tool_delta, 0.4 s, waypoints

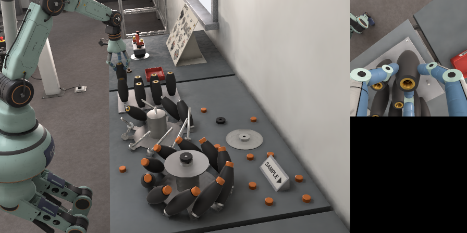R -328 733 1772, 1 100 6, 82 -4 57, 36, tips 0 -27 146, 21 13 145, -22 13 145. Base. Camera 895, -4 51 86, 100 7 0

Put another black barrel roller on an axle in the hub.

R463479420484517500485t500518492i480488489m521487489
